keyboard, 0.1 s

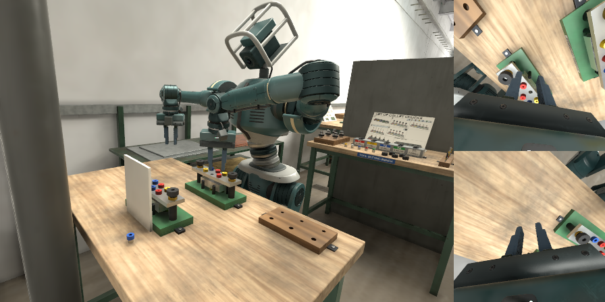R -231 235 1043, 1 100 -1, 100 -1 -2, 26. L -20 252 779, 0 100 10, -100 0 5, 31. Base. Camera 402, 1 25 97, 100 -5 0

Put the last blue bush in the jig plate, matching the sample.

L> a8 f3 s21 i1 q3
